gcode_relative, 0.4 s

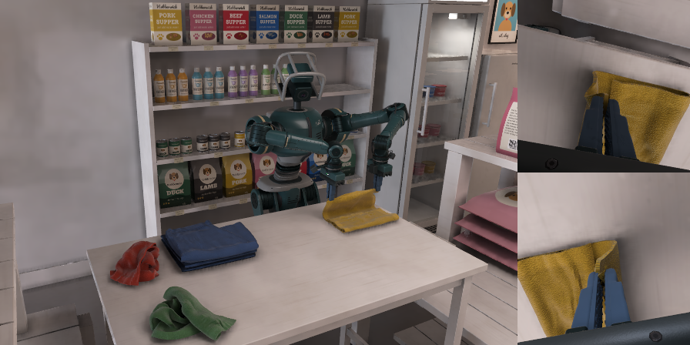R 458 -86 1005, -5 1 -100, -100 0 5, 5. L 460 160 1006, -4 1 -100, 100 1 -4, 5. Base. Camera 1912 -1158 1723, -84 43 -33, 45 89 1

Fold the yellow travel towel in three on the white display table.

T1 G91 G1 X35.3 Y0.1 Z-12.2 A0.2 B4.7 C0.1 S7.0
T2 G91 G1 X35.2 Y0.8 Z-12.2 A-0.3 B4.4 C0.0 S6.7
